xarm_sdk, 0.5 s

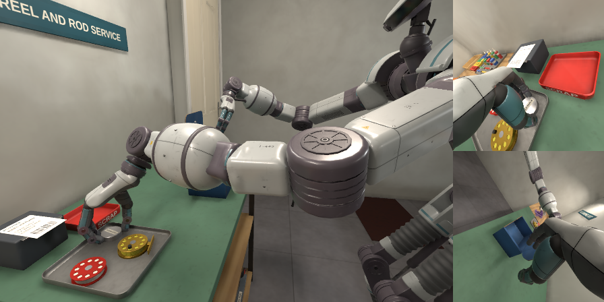R 800 -206 1019, 33 22 -92, -25 96 13, 69, tips 21 13 153, 30 103 154, 6 103 155. L 953 402 845, 1 0 -100, -65 -76 0, 45, tips 21 -24 154, 30 -90 155, 6 -89 155. Base. Camera 518 856 1211, 23 -94 -27, -97 -23 -1
right.set_servo_cartesian([800.2, -205.8, 1019.2, 171.7, 21.9, -168.3])
right.set_gripper_position(495)
right.move_thumb(21.0, 13.0, 153.2)
right.move_index(29.8, 102.7, 154.5)
right.move_middle(5.6, 102.9, 154.6)
left.set_servo_cartesian([953.4, 402.5, 844.6, -180.0, -0.4, -40.3])
left.set_gripper_position(323)
left.move_thumb(21.5, -24.0, 153.6)
left.move_index(29.8, -90.0, 155.0)
left.move_middle(6.1, -89.3, 154.6)
base.move(0.0, 0.0, 0.0)

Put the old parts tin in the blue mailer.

right.set_servo_cartesian([800.5, -205.8, 1019.1, 171.7, 21.9, -168.3])
right.set_gripper_position(498)
right.move_thumb(21.1, 13.7, 153.2)
right.move_index(29.7, 102.6, 154.5)
right.move_middle(5.7, 102.8, 154.5)
left.set_servo_cartesian([953.3, 402.5, 843.6, -180.0, -0.3, -40.3])
left.set_gripper_position(197)
left.move_thumb(23.3, -47.3, 148.2)
left.move_index(30.0, -75.0, 151.4)
left.move_middle(6.1, -82.0, 152.2)
